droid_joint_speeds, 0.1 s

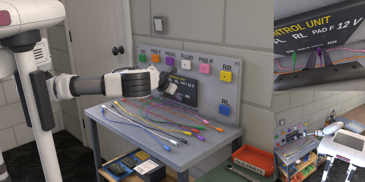R joints 81 95 -101 109 -130 52 66, 808 -275 70, 66 -25 -71, -35 -94 0, 24. Torso joints 591. Camera -344 -784 572, 79 51 -34, 52 -85 -7

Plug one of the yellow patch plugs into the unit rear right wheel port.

[0.15, 0.14, 0.13, 0.26, 0.12, 0.11, 0.03, 0.78, 0.001]
